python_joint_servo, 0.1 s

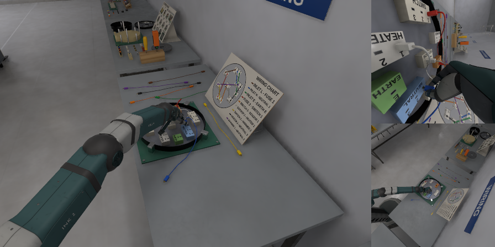R joints 40 76 37 16 -59, 688 -558 72, -1 -66 -75, 100 5 -6, 0, tips 15 36 124, 16 59 125, 6 45 63. Torso joints 625. Base. Camera -102 -298 766, 73 -24 -65, -31 -95 0
arm.servo_j([0.702, 1.334, 0.650, 0.271, -1.024])
arm.gripper.move(0.000)
arm.move_thumb(0.015, 0.036, 0.124)
arm.move_index(0.016, 0.059, 0.125)
arm.move_middle(0.006, 0.045, 0.063)
torso.move(0.625)
base.move(0.000, 0.000, 0.000)

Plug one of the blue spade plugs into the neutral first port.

arm.servo_j([0.702, 1.329, 0.653, 0.274, -1.024])
arm.move_thumb(0.017, 0.055, 0.118)
arm.move_index(0.020, 0.039, 0.117)
